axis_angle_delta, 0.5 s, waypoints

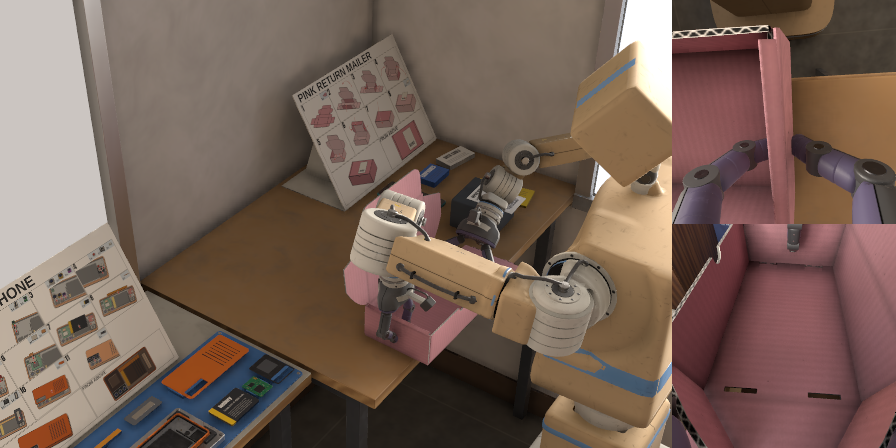R 403 -119 839, -2 82 -58, 100 2 0, 126, tips 0 -86 139, 0 88 139. L 408 95 837, 0 -9 -100, 2 100 -9, 3, tips 0 11 142, 0 -8 141. Base. Camera -374 1376 2135, 48 -67 -57, -81 -59 0

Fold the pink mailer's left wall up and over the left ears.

right position: 0.0 0.1 0.0; rotation: -0.67 0.02 0.74 0.2; gripper: 12.6; thumb: 0.0 -0.1 0.0; index: 0.0 -0.2 0.1
left position: 0.0 0.7 -0.5; rotation: -1.00 -0.02 -0.02 4.1; gripper: 0.0; thumb: 0.0 -1.8 -1.0; index: 0.0 2.4 -1.2
base: 0.0 0.0 0.0
